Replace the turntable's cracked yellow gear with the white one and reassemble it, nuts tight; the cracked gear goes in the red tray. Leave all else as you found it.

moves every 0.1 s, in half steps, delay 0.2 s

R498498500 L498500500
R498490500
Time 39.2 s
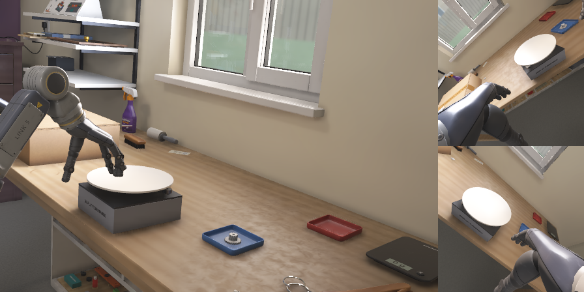C512 R435580508500600500571500570096t515488623i521606624m504606625r487607622l472604602e394588446 L362577555500600500429500430096t515512623i521394624m504394625r487393622l472396602e354567477

R498476498
R498476498 L498498498
hold
R498496500
hold
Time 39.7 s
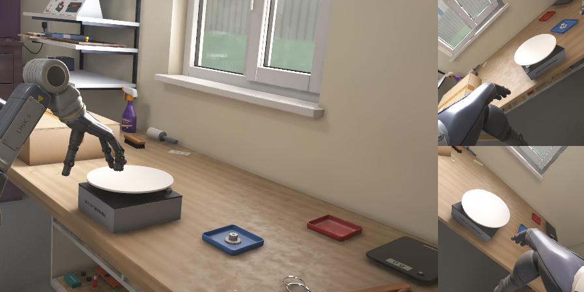C512 R435576508500600500571500570096t515488623i521606624m504606625r487607622l472604602e396586448 L362577555500600500429500430096t515512623i521394624m504394625r487393622l472396602e354567477

hold
hold
hold
R496498498
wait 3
B502498502
B507494506
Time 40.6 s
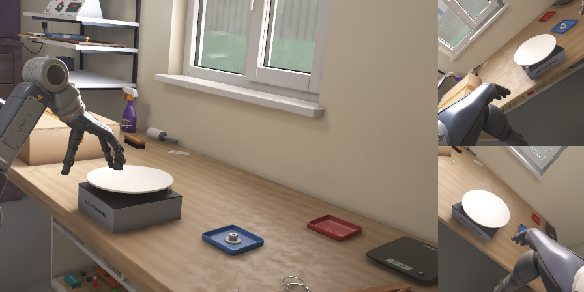C512 R435576508500600500571500570096t515488623i521606624m504606625r487607622l472604602e396586449 L362577555500600500429500430096t515512623i521394624m504394625r487393622l472396602e354567477

B515488512
B523482518
B530477523
B535473528
B541469532
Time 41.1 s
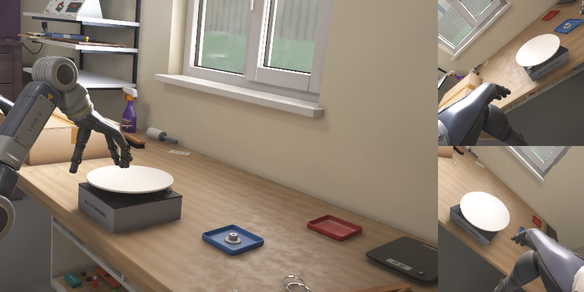C512 R439575513500600500569500572096t515488623i521606624m504606625r487607622l472604602e403586452 L365576557500600500431500428096t515512623i521394624m504394625r487393622l472396602e360567479

B546465536
B549462539
B551461541
B553460542
B554459542
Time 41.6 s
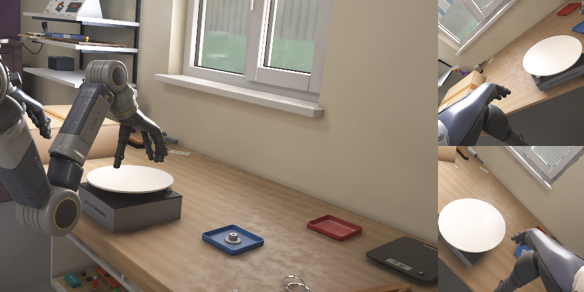C512 R459576533500600500559500581096t515488623i521606624m504606625r487607622l472604602e430586467 L380577567500600500441500419096t515512623i521394624m504394625r487393622l472396602e384567489

B554459542
B552461541
B549463538
B545466535
B540469532
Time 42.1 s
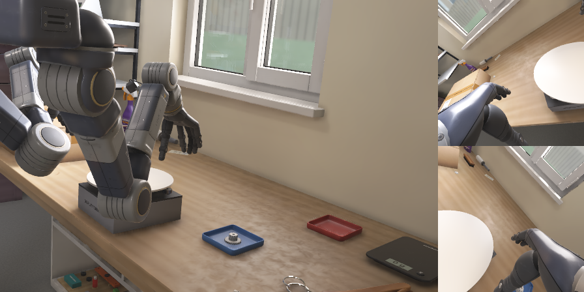C512 R480576560500600500545500589096t515488623i521606624m504606625r487607622l472604602e461586491 L396577581500600500455500411096t515512623i521394624m504394625r487393622l472396602e412567505

B535473528
B529477523
B522483518
B514488512
B507494506
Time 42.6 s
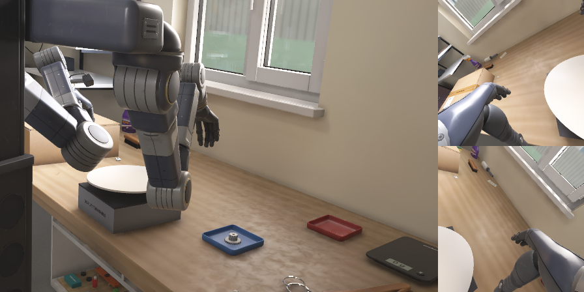C512 R491576582500600500535500594096t515488623i521606624m504606625r487607622l472604602e481586512 L406577594500600500465500406096t515512623i521394624m504394625r487393622l472396602e431567519

hold
hold
hold
hold
hold
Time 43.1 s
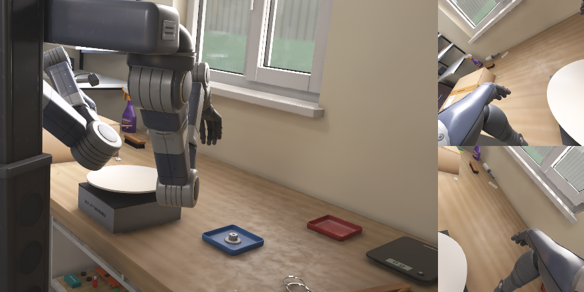C512 R493576586500600500532500595096t515488623i521606624m504606625r487607622l472604602e484586516 L407576596500600500467500405096t515512623i521394624m504394625r487393622l472396602e434567522

hold
hold
hold
hold
R498494500502500500500
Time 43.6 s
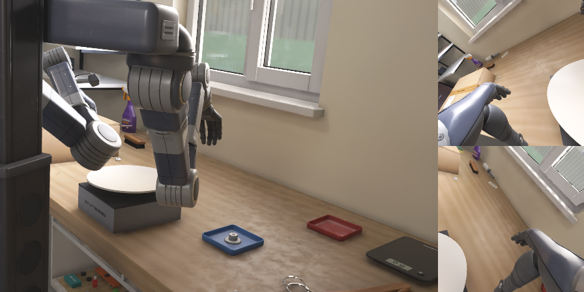C512 R493576587500600500532500595096t515488623i521606624m504606625r487607622l472604602e484586516 L407577596500600500467500405096t515512623i521394624m504394625r487393622l472396602e434567522

R496482502506500500500e510494504
R492466506512500502500e522490509
R488450506516502505500e532486513
R482440505520500505500e539480516
R478434501522498503500e550476512
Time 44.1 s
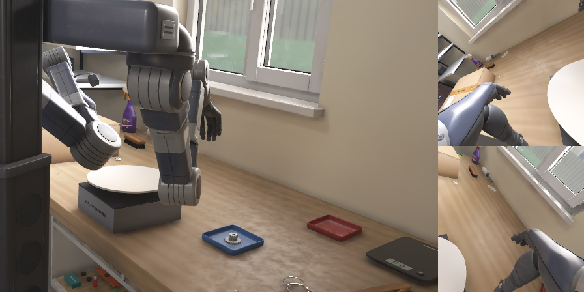C512 R492572588499600504532496595096t515488623i521606624m504606625r487607622l472604602e487585517 L407577596500600500467500405096t515512623i521394624m504394625r487393622l472396602e434567522

R474434493520498503500e560472510
R473440485518498505500e568466507
R469452477516496503500e574464501
R469468469510494500500e578460493
R472486459504494500500e579456483
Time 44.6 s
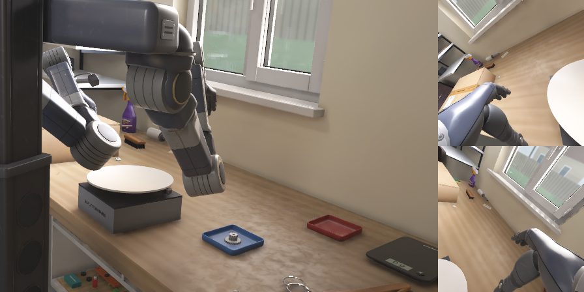C512 R486555588496597523532480593096t515488623i521606624m504606625r487607622l472604602e501578520 L407577596500600500467500405096t515512623i521394624m504394625r487393622l472396602e434567522

R476506451496496500500e577454475
R482524445490498500500e575452469
R490538440484500497500e569454465
R498546438480502497500e562456462
R502548438480504497500e552458462
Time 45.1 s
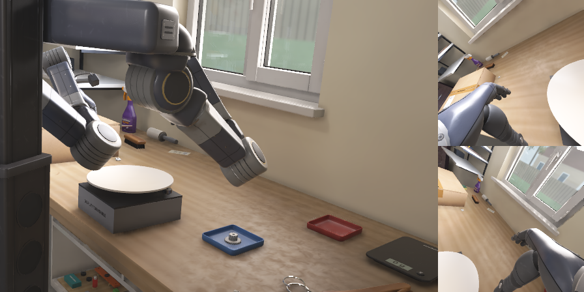C512 R479554577495597524529478593096t515488623i521606624m504606625r487607622l472604602e522566515 L407577596500600500467500405096t515512623i521394624m504394625r487393622l472396602e434567522

R506546440480506497500e543464464
R510540446480506499500e533470465
R510532458484506499500e523476473
R505520472490504500500e515484483
R501508486494502498500e508490496
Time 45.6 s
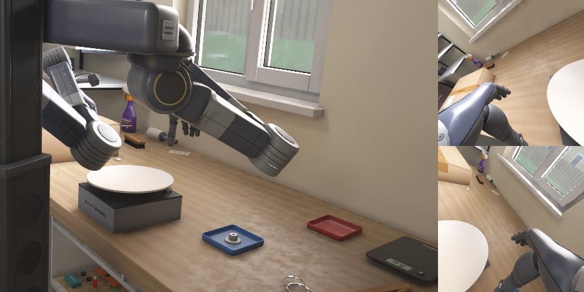C512 R481567560498600506532495595096t515488623i521606624m504606625r487607622l472604602e536555504 L407577596500600500467500405096t515512623i521394624m504394625r487393622l472396602e434567522

hold
R498498498500500500500
R498498498
hold
hold
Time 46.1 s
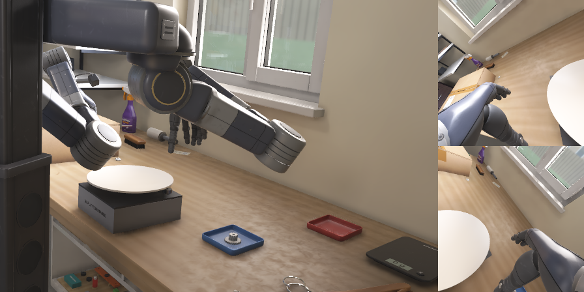C512 R482570556499600501534499594096t515488623i521606624m504606625r487607622l472604602e538553502 L407577596500600500467500405096t515512623i521394624m504394625r487393622l472396602e434567522

L500494502502500498500
L502486508504500498500
L503478516508500496500e495502514
L507468522512500494500e491506520
L509458526516502493500e493504524
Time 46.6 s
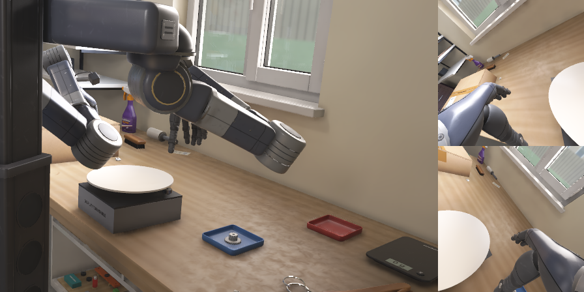C512 R482570556499600501534499594096t515488623i521606624m504606625r487607622l472604602e538553502 L408575597501600502467502405096t515512623i521394624m504394625r487393622l472396602e434566523

L513448531520502491500e493500528
L515438535522502491500e489500532
L517428535524504491500e487500537
L517420535528506489500e482502541
L519414533530506489500e478502543
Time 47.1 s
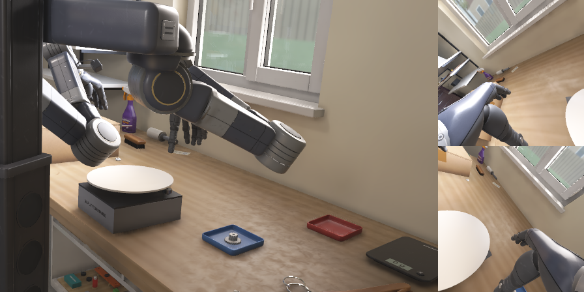C512 R482570556499600501534499594096t515488623i521606624m504606625r487607622l472604602e538553502 L412561607508598520467521408096t515512623i521394624m504394625r487393622l472396602e432567530

L523410527530508491500e476502547
L527408521530510491500e472502549
L530406513530512493500e466502551
L532410505530516495500e460502552
L536416499528518499500e456502552
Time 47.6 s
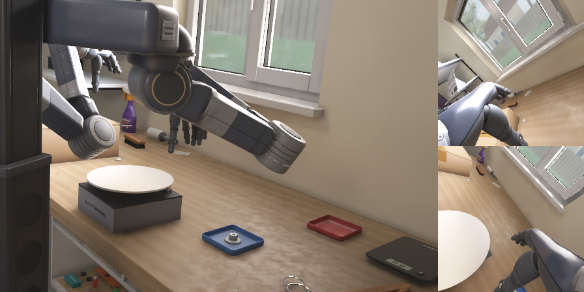C512 R482570556499600501534499594096t515488623i521606624m504606625r487607622l472604602e538553502 L419536616518588545463548421096t515512623i521394624m504394625r487393622l472396602e426567543

L538424494526518501500e452498554
L537432485522518501500e448496554
L533442481518516505500e442492556
L527454481514514507500e434486557
L519466481510512508500e426480559
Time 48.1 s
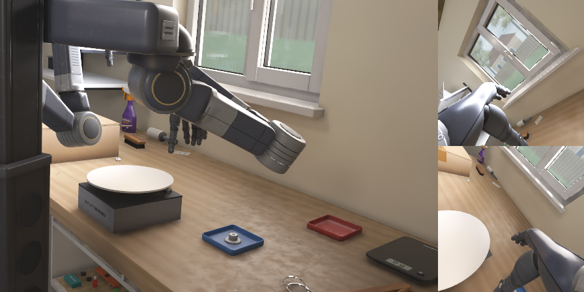C512 R482570556499600501534499594096t515488623i521606624m504606625r487607622l472604602e538553502 L430514615526575560451564441096t515512623i521394624m504394625r487393622l472396602e414567558

L511478482504508512500e420474559
L501492486497504514500e412468555
L492508488493500514500e406466546
L486522491489496514500e402468536
L482536493482492511500e401468526
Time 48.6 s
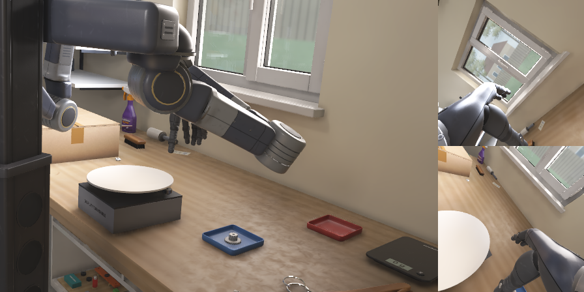C512 R482570556499600501534499594096t515488623i521606624m504606625r487607622l472604602e538553502 L433508611522576562439560448096t515512623i521394624m504394625r487393622l472396602e393560574

L480548493476490507500e399470516
L476558491472490503500e402474506
L474564489470488499500e410476496
L472566487466484497500e414478491
L469566483464482497500e420478487
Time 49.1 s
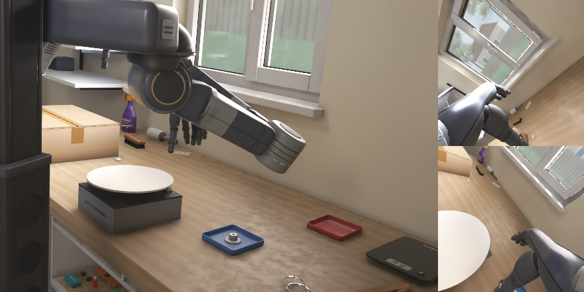C512 R482570556499600501534499594096t515488623i521606624m504606625r487607622l472604602e538553502 L428522609511588546440543432096t515512623i521394624m504394625r487393622l472396602e366551580

L467566481464482497500e427482483
L467562481466480495500e435484479
L469556483468480495500e447484480
L471548483472482497500e455486480
L473540483476482499500e465488485
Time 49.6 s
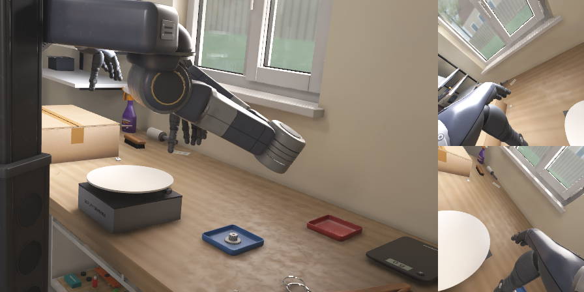C512 R482570556499600501534499594096t515488623i521606624m504606625r487607622l472604602e538553502 L419541603508598517456519412096t515512623i521394624m504394625r487393622l472396602e344545576

L477532483480484499500e472490487
L482524487486488499500e478492489
L488516492492492498500e482494489
L494508494496496500500
L498500496498500500500
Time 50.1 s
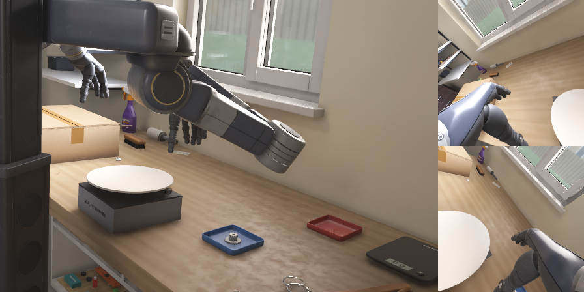C512 R482570556499600501534499594096t515488623i521606624m504606625r487607622l472604602e538553502 L413550599509600499469502405096t515512623i521394624m504394625r487393622l472396602e335543572

L500498498
hold
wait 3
L500498496
hold
hold
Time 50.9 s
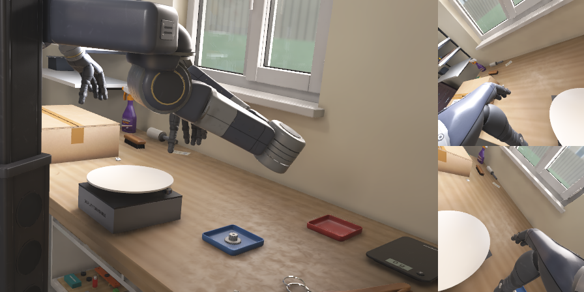C512 R482570556499600501534499594096t515488623i521606624m504606625r487607622l472604602e538553502 L413551599509600498470501405096t515512623i521394624m504394625r487393622l472396602e333542571

L498498498
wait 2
Li499500500m500504500
Li498500500m500524497r500516501l500505502
Li496500500m501550480r500544493l502529507
Li495500500m502554456r502562465l506557491
Lm502533457r503546448l507557463
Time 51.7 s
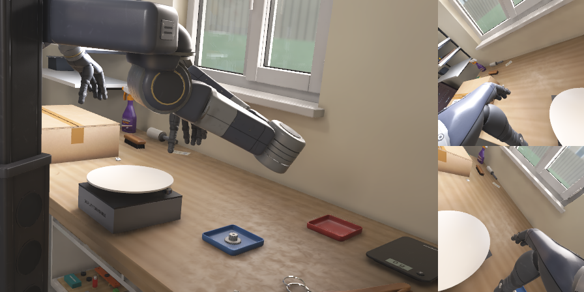C512 R482570556499600501534499594096t515488623i521606624m504606625r487607622l472604602e538553502 L412551598509600498470501405096t515512623i520394624m504402625r487397622l472397603e333542571

Lm501511475r502518458l504531455
Lm500502493r501503482l501507468
Lm500501495r500500497l500500490
Lr500500496l501500495
Ri499500500m500496500 Ll501500498
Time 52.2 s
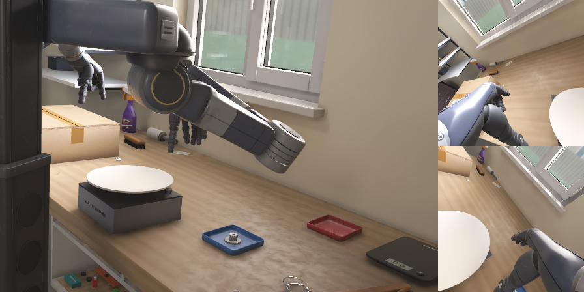C512 R482570556499600501534499594096t515488623i521606624m504606625r487607622l472604602e538553502 L412551598509600498470501405071t515512623i515396624m506456578r490459570l478461564e333542571

Ri497500500m500476497r500484501l500495502 Lr500500498
Ri496500500m501450480r500456492l502471507 Lr500500499
Ri495500500m502446456r502439465l506443491
Rm502467457r503454448l507443463
Rm501489475l504469455
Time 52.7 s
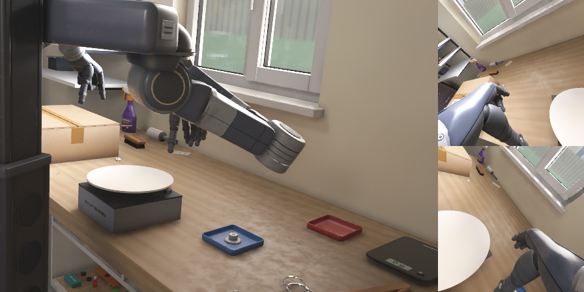C512 R482570556499600501534499594088t515488623i518605624m504578620r487585622l472594607e538553502 L412551598509600498470501405071t515512623i515396624m506456574r490460567l479461560e333542571

Rm500498493l501493468
Rm500499495l500500490
Rr500501496l501500495
R500500498r500501496
R498518502502500504500r500500498l500500498e505506480 L502516490500500498500
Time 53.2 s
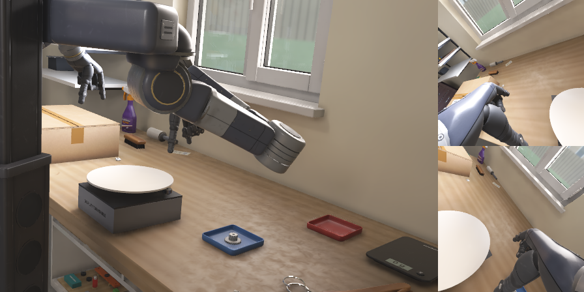C512 R482570556499600501534499594072t515488623i515605624m506544577r490539570l478538562e538553502 L412551598509600498470501405071t515512623i515396624m506456574r490460567l479461560e333542571

R498546508504500512500r500500499e504526448 L503540482498500496500
R498572512507498520500e495554412 L505566474496502494500
R497592516509498526500l500501500e480570387 L505584466496502492500
R495588516509498524500e472562395 L507594462496502490500
R496572512507498518500e473542421 L507596462496502490500
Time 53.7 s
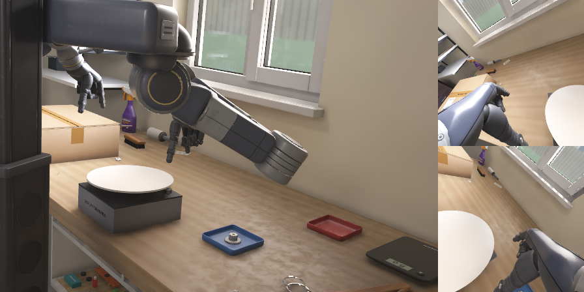C512 R481579558490599504534500594072t515488623i515605624m506544574r490540566l479538560e538559491 L413560595512599496469500405071t515512623i515396624m506456574r490460567l479461560e332550567

R496548506506498510500e482524453 L505596462496502490500
R498524502502500504500e493510478 L507594464496502490500e488566407
R500508500e498504494 L507580470498500492500e491548420
Re500502498 L505564476498500494500e493532436
R500500498 L503542486
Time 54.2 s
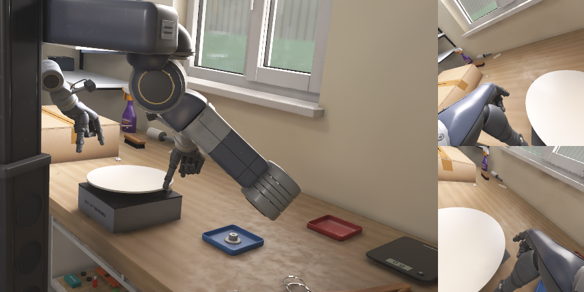C512 R480596561476597508532500595072t515488623i515605624m506544574r490540566l478539559e532569473 L416586585522597492468500405071t515512623i515396624m506456574r490460567l479461560e328571544

L498520494
L498508498
hold
hold
hold
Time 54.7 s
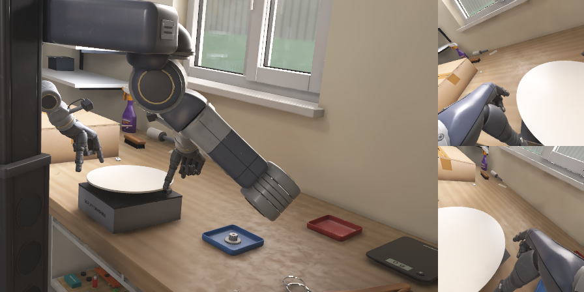C512 R480596561476597508533500595072t515488623i515605624m506544574r490540566l478539559e532569473 L417596582524597491468500405071t515512623i515396624m506456574r490460567l479461560e327575535

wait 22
R494510498502500502500 L504510496
R488522498 L508522492
R488526500 L510526492
R488522502 L512524492
R486514503 L514516495
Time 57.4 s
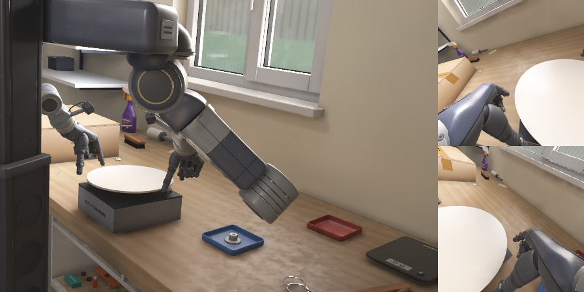C512 R479599561475596509533500595072t515488623i515605624m506544574r490540566l478539559e531571472 L418599582524597491468500405071t515512623i515396624m506456574r490460567l479461560e327576534

R484506503 L514506495
R482502503 L516500491
R480500503 L518498491
R482498503 L516498491
R482498503 L516500491500502498500
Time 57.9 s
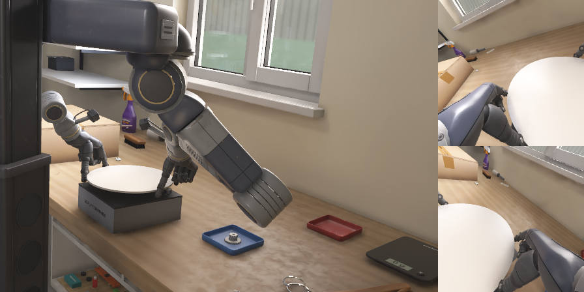C512 R475603562475596509533500595072t514488623i515605624m506544574r490540566l478539559e529574474 L422603580524597491468500405071t515512623i515396624m506456574r490460567l479461560e330579534

R484498503t507502501 L514498491t505499501i503498500
R488494502t509503502i504499501 L512494490t508499501
R488484500t511503502i505499501 L512484490t509498501i505499500
R492472500t512503502i506498501e507494520 L514472495t511498501i506501501
R506468506t514503502i507497502e511488518 L528468503500504498500i507501501
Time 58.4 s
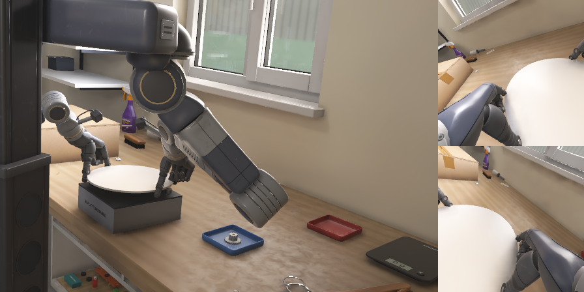C512 R473602563476597509533500594074t508486622i511607623m506544574r490540566l478539559e528575477 L423602580524597492468500405073t509513622i512393623m506456574r490460567l479461560e332580535

R523472517502500502500t515504502e512486508 L545472514t511498502i507502502
R543480528502502502500i507497502e514482503 L569482525500506498500t512498502
R559488534500504502500t514504502i506496502e518480501 L587490533500508498500i506504502
R565494539500504502500t514504502i506496502e516480501 L595494536500510498500t515498501i506505502
R565498539502504502500t515505502i506496502e514482501 L597498538500508498500t516497501i507505502
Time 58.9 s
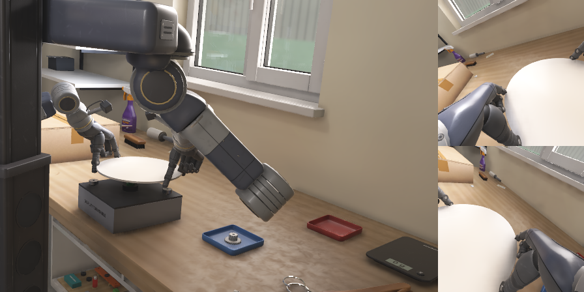C512 R481596567476597509535500594074t512486622i514607623m506544574r490540566l478539559e531571478 L431596585524597492467500406073t509512622i514391622m506456574r490460567l479461560e340580546

R563504538502504502500i506495502e512486502 L595504538500508498500i507504502
R561508538502504502500t516506502e508488508 L595508536500508498500t515497501
R558514540502504502500t516506502i506494502e506490512 L595512534500508496500t513497502i506504502
R558520540502504500500i505494502e505492514 L593518534500508496500
R554526540502504500500t515507502i505493502e503496518 L591526534500508496500t513496502
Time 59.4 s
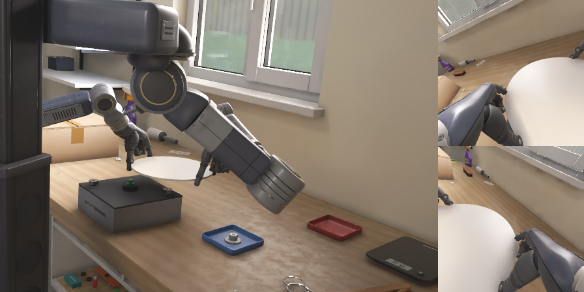C512 R503597577476597510540501592074t513486622i515606623m506544574r490540566l478539559e535566477 L453597599522597490461499408073t513513622i516393623m506456574r490460567l479461560e357573564

R550532540502506502500i505491503e499500520 L589534532502508496500t512495502i505506502
R545544536502506502500t515508502i504490503e495504520 L583544527502508498500i505507502
R539554532502504500500i504489504e493510520 L577552523500508498500t512495502i504508503
R525564525502504500500t515509503i504488504e487518520 L563560517500506496500i504509503
R511568520502504502500i504488503e483522517 L550564508502506496500t512494502i504510503
